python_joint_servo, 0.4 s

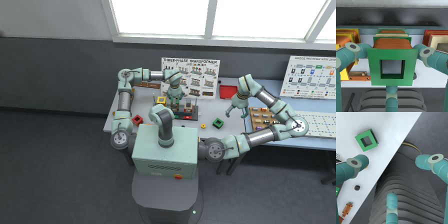R joints 128 74 -102 126 -114 130 6, 333 -362 250, 0 0 -100, -100 -1 0, 72, tips 0 -44 147, 38 22 146, -38 22 147. L joints 101 13 -99 94 -111 99 -10, 486 3 138, 2 0 -100, 51 -86 1, 59, tips 0 40 147, 34 -19 147, -29 -17 146. Torso joints 315. Base. Camera -364 -79 1175, 58 9 -81, 11 -99 -3
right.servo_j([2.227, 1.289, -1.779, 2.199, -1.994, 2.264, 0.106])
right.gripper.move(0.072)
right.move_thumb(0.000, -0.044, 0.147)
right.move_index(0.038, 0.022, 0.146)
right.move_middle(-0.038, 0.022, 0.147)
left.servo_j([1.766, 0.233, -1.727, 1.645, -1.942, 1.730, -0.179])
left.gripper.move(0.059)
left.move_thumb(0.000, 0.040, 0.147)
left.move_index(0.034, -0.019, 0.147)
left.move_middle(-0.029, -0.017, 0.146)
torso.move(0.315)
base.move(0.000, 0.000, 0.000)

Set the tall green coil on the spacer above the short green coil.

right.gripper.move(0.073)
right.move_middle(-0.039, 0.022, 0.147)
left.servo_j([1.748, 0.234, -1.733, 1.652, -1.956, 1.714, -0.164])
left.gripper.move(0.061)
left.move_thumb(0.000, 0.042, 0.147)
left.move_index(0.036, -0.019, 0.147)
left.move_middle(-0.031, -0.018, 0.146)
